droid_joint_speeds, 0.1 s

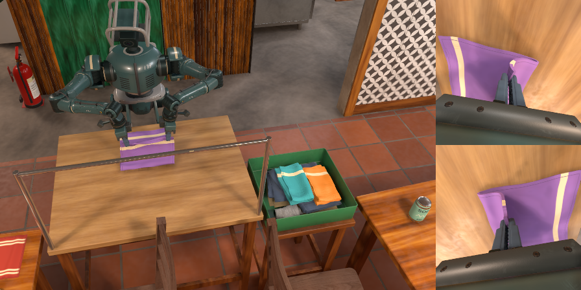R joints 98 29 -85 87 100 -92 -30, 498 -88 912, 1 14 -99, -100 1 -1, 3. L joints 103 31 -93 87 106 -89 -34, 498 107 914, -2 -12 -99, 100 0 -2, 5. Torso joints 254. Base. Camera 1946 14 2242, -70 16 -69, 21 98 1

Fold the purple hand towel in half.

[0.00, 0.00, 0.00, 0.00, 0.00, 0.00, 0.00, 1.00, 0.00, 0.00, 0.00, 0.00, 0.00, 0.00, 0.00, 1.00, 0.000, 0.000, 0.000, 0.00]
